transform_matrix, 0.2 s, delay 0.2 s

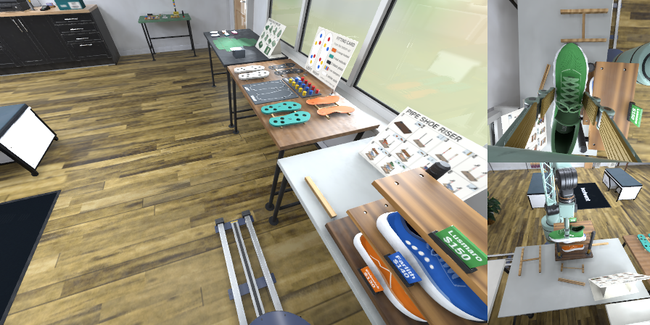R 526 -204 471, 2 -3 -100, -76 65 -3, 75. Base. Head 37 48. Camera 43 258 731, 53 41 -74, 61 -80 0
matrix: -0.648 -0.761 0.017 0.526 -0.761 0.648 -0.026 -0.204 0.008 -0.030 -1.000 0.471; gripper: 0.075
base: 0.000 0.000 0.000
head: 0.651 0.836

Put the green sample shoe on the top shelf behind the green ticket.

matrix: -0.597 -0.802 0.007 0.481 -0.803 0.597 -0.007 -0.116 0.002 -0.010 -1.000 0.485; gripper: 0.065
head: 0.649 0.837
